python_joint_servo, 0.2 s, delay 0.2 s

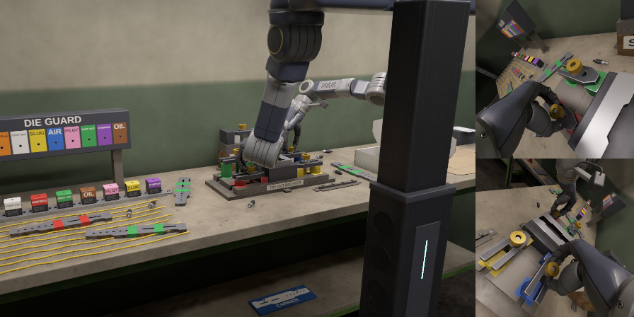R joints 21 58 -62 40 87 -81 -92, 562 -119 110, 0 0 -100, -18 98 0, 30, tips 15 24 124, 24 69 125, 7 69 125, -10 40 66, -21 39 60. L joints 0 23 -44 83 -21 -108 99, 457 106 91, 0 0 -100, -45 -89 0, 30, tips 15 -24 124, 24 -68 126, 7 -69 125, -10 -40 66, -22 -39 60. Torso joints 743. Base. Camera -778 804 518, 85 -45 -27, -46 -89 1
right.servo_j([0.362, 1.021, -1.078, 0.699, 1.516, -1.421, -1.606])
right.gripper.move(0.030)
right.move_thumb(0.015, 0.024, 0.124)
right.move_index(0.024, 0.069, 0.125)
right.move_middle(0.007, 0.069, 0.125)
right.move_ring(-0.010, 0.040, 0.066)
right.move_little(-0.021, 0.039, 0.060)
left.servo_j([-0.008, 0.403, -0.770, 1.443, -0.368, -1.885, 1.725])
left.gripper.move(0.030)
left.move_thumb(0.015, -0.024, 0.124)
left.move_index(0.024, -0.068, 0.126)
left.move_middle(0.007, -0.069, 0.125)
left.move_ring(-0.010, -0.040, 0.066)
left.move_little(-0.022, -0.039, 0.060)
torso.move(0.743)
base.move(0.000, 0.000, 0.000)

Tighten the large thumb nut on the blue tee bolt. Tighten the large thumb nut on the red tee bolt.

right.servo_j([0.419, 0.997, -1.117, 0.789, 1.508, -1.353, -1.484])
right.gripper.move(0.010)
right.move_thumb(0.015, 0.026, 0.124)
right.move_index(0.024, 0.063, 0.125)
right.move_middle(0.007, 0.062, 0.125)
right.move_ring(-0.010, 0.041, 0.065)
left.servo_j([0.058, 0.367, -0.822, 1.495, -0.389, -1.823, 1.619])
left.gripper.move(0.011)
left.move_thumb(0.016, -0.030, 0.123)
left.move_index(0.024, -0.062, 0.126)
left.move_middle(0.007, -0.065, 0.125)
left.move_little(-0.021, -0.039, 0.059)
